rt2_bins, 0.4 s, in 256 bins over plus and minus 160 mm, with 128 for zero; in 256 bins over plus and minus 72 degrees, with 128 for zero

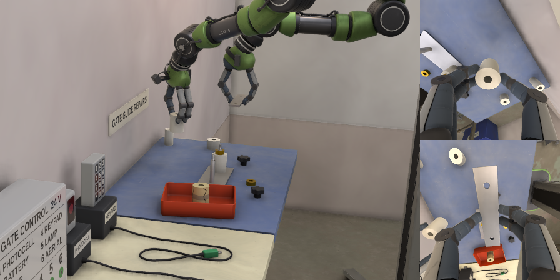R 435 -150 196, -3 0 -100, -100 0 3, 25, tips 0 -21 145, 12 21 145, -12 21 145. L 601 -91 144, -2 1 -100, 69 -72 -2, 30, tips 0 22 144, 12 -25 146, -12 -24 146. Base. Camera 161 1812 633, 17 -95 -27, -98 -19 4

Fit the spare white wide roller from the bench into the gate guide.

0 128 128 128 128 128 128 235 128 128 128 128 128 128 128 128 128 123 133 128 128 128 128 224 128 128 128 128 128 128 128 128 128 128 128 128
